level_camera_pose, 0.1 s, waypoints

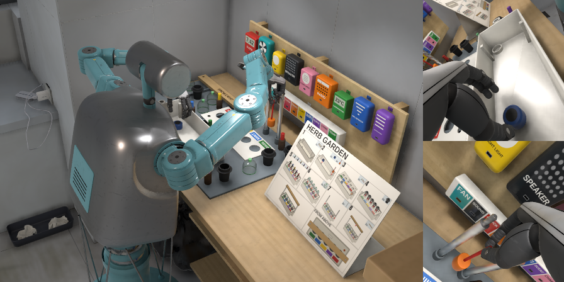R 249 1011 1747, 2 100 -3, 85 0 53, 0, tips 16 39 124, 16 55 125, 6 44 69. L -122 1106 1810, -6 100 -7, -78 0 63, 59, tips 15 -10 124, 24 -83 125, 7 -83 125. Base. Camera 1193, 1 57 82, 100 -1 0
R562753687502600497585500553000t500500500i500500500m500500500 L469776702494600493422500563059t500500500i500500500m500500500 B500500500

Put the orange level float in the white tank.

R556742683502600495586500550000t501508497i502492497m500500497 L471767702495600493414499550058t500501500i501499500
